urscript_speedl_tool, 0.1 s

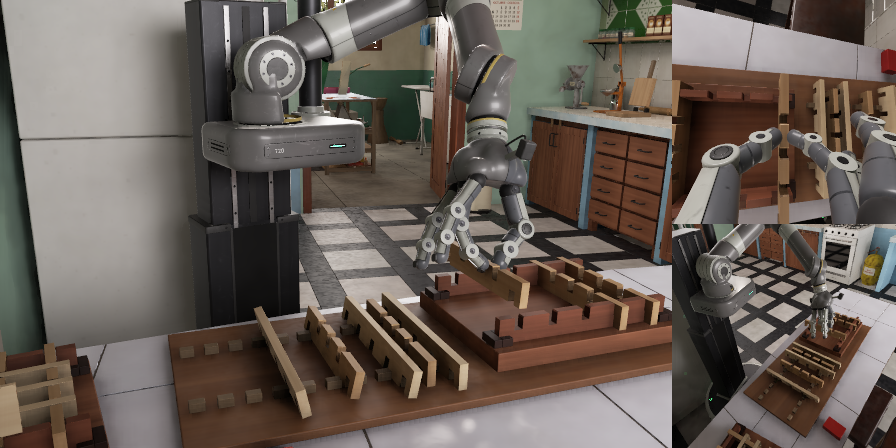R 222 278 848, -3 89 -45, -95 -16 -26, 5, tips 0 -14 174, 30 95 176, 0 14 177, -30 95 177. Base. Camera 415, 0 26 97, 100 0 0

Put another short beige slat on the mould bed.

speedl(in_tool([-0.003, -0.212, -0.036, -0.04, -0.01, -0.01]), a=5)
rq_move(255)
set_thumb([0.000, 0.000, 0.000])
set_index([0.000, 0.000, 0.000])
set_middle([0.000, 0.000, 0.000])
set_ring([0.000, 0.000, 0.000])
set_base([0.000, 0.000, 0.00])
